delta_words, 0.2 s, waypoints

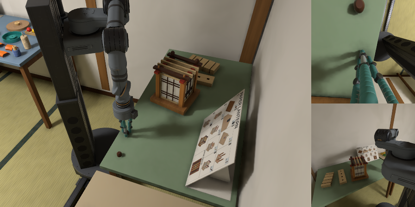R -147 984 828, 0 100 0, -88 0 -47, 22. Base. Camera 999, 0 69 73, 100 0 0

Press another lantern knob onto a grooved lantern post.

R right 0 close 22
